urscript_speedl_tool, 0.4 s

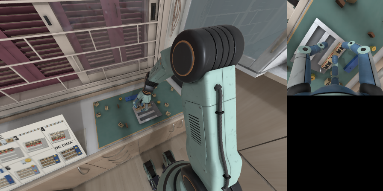R -26 587 401, -29 95 -11, -55 -8 83, 43, tips 0 -30 147, 25 15 147, -26 15 147. Base. Camera 685, 0 75 66, 100 0 0

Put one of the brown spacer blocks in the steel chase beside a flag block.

speedl(in_tool([0.187, -0.068, 0.070, -0.01, -0.54, 1.12]), a=5)
rq_move(178)
set_thumb([0.000, 0.000, 0.000])
set_index([0.000, 0.000, 0.000])
set_middle([0.000, 0.000, 0.000])
set_base([0.000, 0.000, 0.000])
